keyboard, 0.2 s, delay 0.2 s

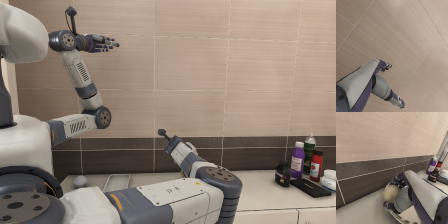R 71 347 884, -15 79 59, 73 -31 61, 49, tips 16 13 124, 21 75 125, 4 79 125, -13 76 121, -27 74 110. L -237 -172 883, 89 8 44, 40 29 -87, 96, tips 15 12 123, 21 -106 124, 4 -106 125, -13 -107 122, -28 -104 102. Camera 488, 0 14 99, 100 -1 0

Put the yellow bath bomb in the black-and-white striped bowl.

R> d36 f10 w1 e2 x15
